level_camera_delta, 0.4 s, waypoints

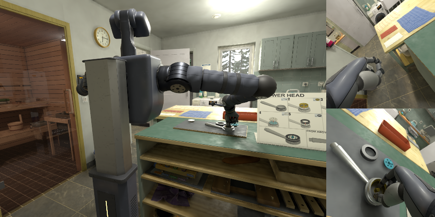R 438 308 1008, 0 100 0, 59 0 81, 6, tips 15 30 125, 16 59 126, 6 44 68, -10 41 61, -21 40 54. L -285 17 1266, 0 100 0, -34 0 -94, 0, tips 33 -78 95, 29 -110 122, 5 -40 64, -10 -38 59, -22 -37 55. Base. Camera 345, -1 16 99, 100 3 0

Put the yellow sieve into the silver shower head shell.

R501474501500501500501t500501500i501504500m500500500r500500500l500500500 L500500500t500500500i500500500m500500500r500500500l500500500 B500500500
